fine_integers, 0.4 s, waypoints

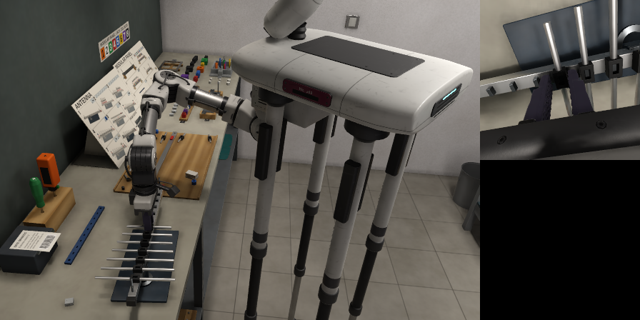R 314 446 111, 0 0 -100, -68 74 0, 22. Base. Camera -476 970 917, 55 -64 -53, -74 -67 4
31439,44640,11147,11415,-29242,-62,2190,0,0,0

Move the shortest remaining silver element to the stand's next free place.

36370,41671,14254,13515,-28344,-61,2590,-1,-4,-1
